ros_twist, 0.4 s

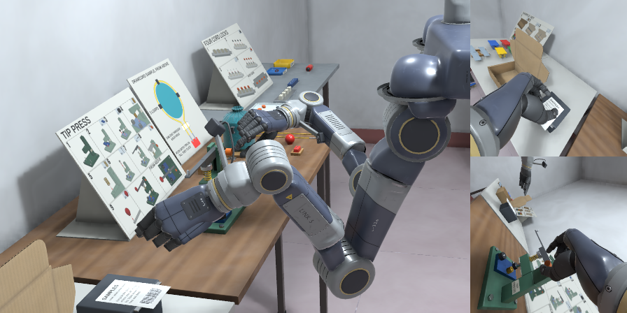R 538 -131 163, 63 51 -59, -2 77 64, 17, tips 15 24 124, 15 70 125, 6 43 74, -10 40 66, -22 39 59. L 491 412 211, 72 -33 -62, -42 -91 0, 19, tips 15 -23 125, 15 -71 125, 6 -44 74, -10 -40 66, -22 -39 60. Base. Camera -61 1361 714, 36 -87 -33, -93 -36 -6

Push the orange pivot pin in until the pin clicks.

right_twist: {linear: {x: 0.022, y: -0.003, z: -0.005}, angular: {x: 0.00, y: 0.00, z: 0.00}}
right_gripper: {position: 0.008}
right_thumb: {thumb_x: 0.000, thumb_y: 0.016, thumb_z: 0.000}
right_index: {index_x: 0.000, index_y: -0.018, index_z: 0.000}
right_middle: {middle_x: 0.000, middle_y: 0.000, middle_z: 0.000}
right_ring: {ring_x: 0.000, ring_y: 0.000, ring_z: 0.000}
right_little: {little_x: 0.000, little_y: 0.000, little_z: 0.000}
left_twist: {linear: {x: 0.000, y: 0.000, z: 0.000}, angular: {x: 0.00, y: 0.00, z: 0.00}}
left_gripper: {position: 0.019}
left_thumb: {thumb_x: 0.000, thumb_y: 0.000, thumb_z: 0.000}
left_index: {index_x: 0.000, index_y: 0.000, index_z: 0.000}
left_middle: {middle_x: 0.000, middle_y: 0.000, middle_z: 0.000}
left_ring: {ring_x: 0.000, ring_y: 0.000, ring_z: 0.000}
left_little: {little_x: 0.000, little_y: 0.000, little_z: 0.000}
cmd_vel: {linear: {x: 0.000, y: 0.000}, angular: {z: 0.000}}
